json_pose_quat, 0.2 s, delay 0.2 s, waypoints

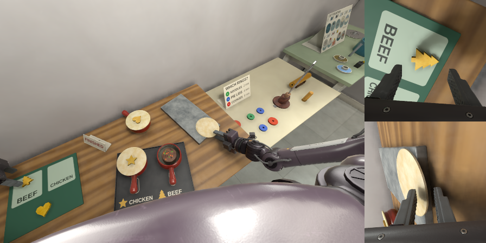R 438 -273 29, 76 40 -52, -46 -24 -86, 25. L 417 629 67, 1 0 -100, 82 57 0, 67. Base. Camera 124 -15 690, 55 -13 -83, -22 -97 0
{"right": {"position": [0.438, -0.273, 0.029], "rotation": [0.421, -0.746, 0.449, -0.254], "gripper": 0.025}, "left": {"position": [0.417, 0.629, 0.067], "rotation": [0.002, 0.464, 0.886, 0.002], "gripper": 0.067}, "base": [0.000, 0.000, 0.000]}

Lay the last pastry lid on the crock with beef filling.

{"right": {"position": [0.440, -0.272, 0.028], "gripper": 0.000}, "left": {"position": [0.417, 0.629, 0.068], "rotation": [0.000, 0.468, 0.884, 0.000]}}
